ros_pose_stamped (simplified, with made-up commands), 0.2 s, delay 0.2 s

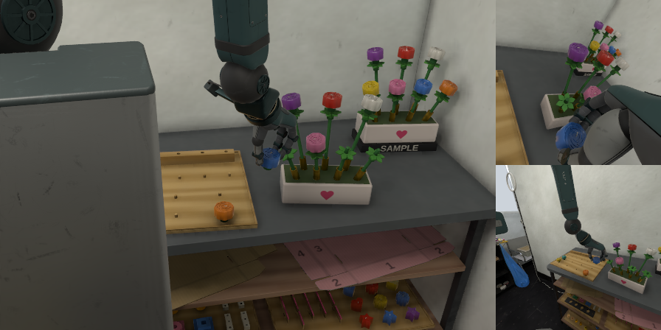R 396 -370 174, 16 7 -98, 44 -90 1, 33, tips 15 22 124, 24 69 125, 7 70 125. Base. Camera -433 -96 669, 83 -23 -51, -26 -97 2
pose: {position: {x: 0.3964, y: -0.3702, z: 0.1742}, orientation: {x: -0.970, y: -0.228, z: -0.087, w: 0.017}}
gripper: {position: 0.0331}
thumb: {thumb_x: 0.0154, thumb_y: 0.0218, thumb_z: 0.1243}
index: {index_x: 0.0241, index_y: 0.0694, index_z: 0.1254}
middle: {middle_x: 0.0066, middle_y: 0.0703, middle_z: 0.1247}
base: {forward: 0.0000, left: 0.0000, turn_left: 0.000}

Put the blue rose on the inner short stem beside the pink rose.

pose: {position: {x: 0.3974, y: -0.4717, z: 0.1985}, orientation: {x: -0.984, y: -0.140, z: -0.112, w: 0.013}}
gripper: {position: 0.0182}
thumb: {thumb_x: 0.0170, thumb_y: 0.0372, thumb_z: 0.1211}
index: {index_x: 0.0229, index_y: 0.0613, index_z: 0.1235}
middle: {middle_x: 0.0064, middle_y: 0.0636, middle_z: 0.1228}
